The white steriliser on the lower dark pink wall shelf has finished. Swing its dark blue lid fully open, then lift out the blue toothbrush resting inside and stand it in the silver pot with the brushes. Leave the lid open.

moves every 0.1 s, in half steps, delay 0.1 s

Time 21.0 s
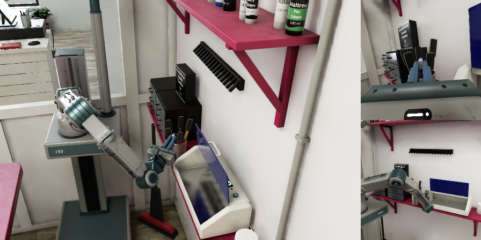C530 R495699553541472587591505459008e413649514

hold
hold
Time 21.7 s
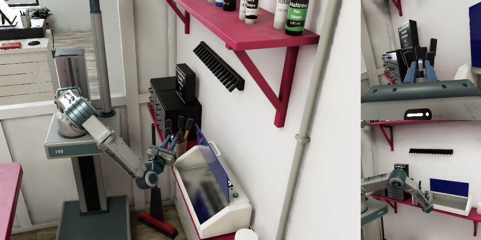C530 R495699553541472587591505459019e413649514

R499500499
R497500492e503498503
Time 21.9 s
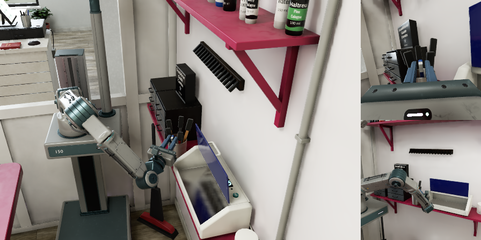C530 R495699553541472587591505459019e413649514

R491498480
R485494464
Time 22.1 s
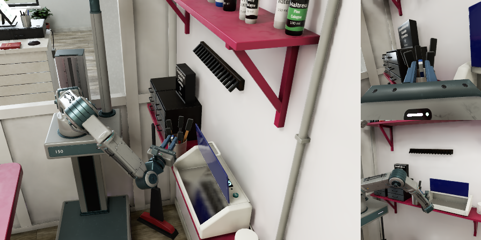C530 R495699552541472587591505459019e413649514

R478486445500500500540
R480468428500500500540
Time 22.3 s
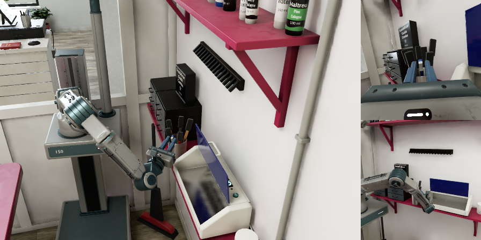C530 R493699549541473587591505459019e412649514

R486450425500500500540
R490446432500500500540
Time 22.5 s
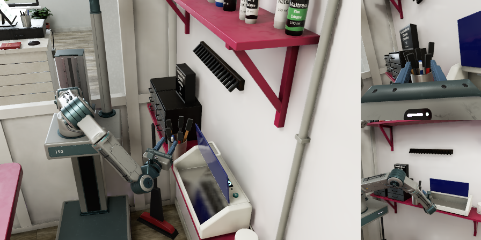C530 R491696542541473587591505458059e410648513

R493452444501500499539
R496466460
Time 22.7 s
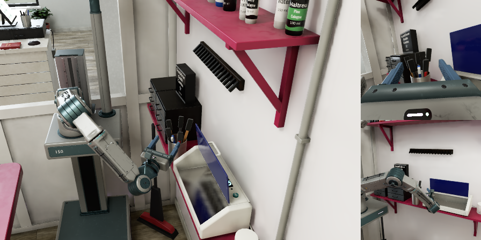C530 R490690535541473587591505459099e407647512

R498478476
R498490490500500500500
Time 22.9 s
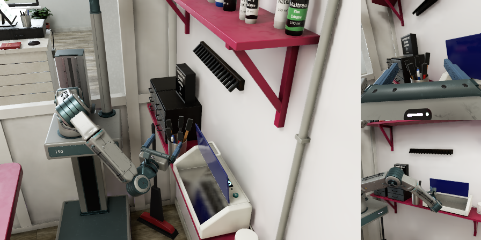C530 R489686530541472587591505459110e406646512

hold
hold
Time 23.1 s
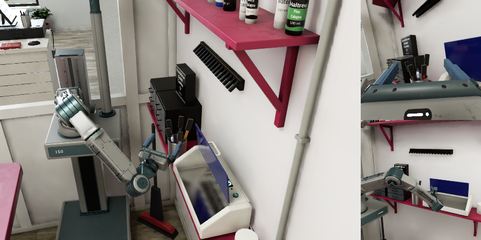C530 R489685529541472587591504459110e406646512

R500500500
hold
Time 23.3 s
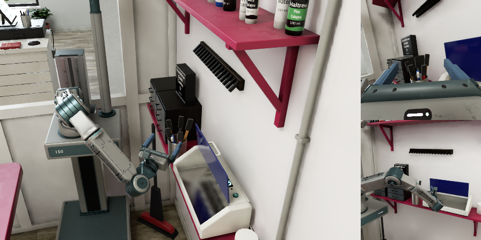C530 R489685529541472587591505459110e406646512

hold
hold
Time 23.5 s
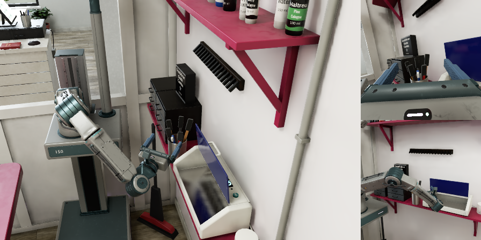C530 R489685528541472587591505459110e406646512

hold
hold
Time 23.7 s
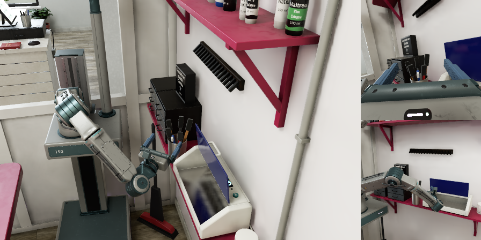C530 R489685528541472587591505459110e406646512

hold
hold
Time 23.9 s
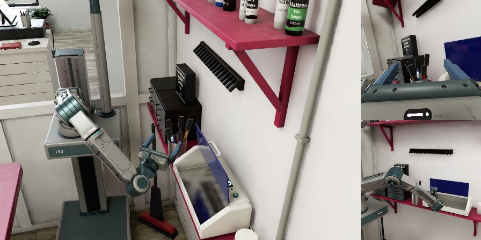C530 R489685528541472587591505459110e406646512

done
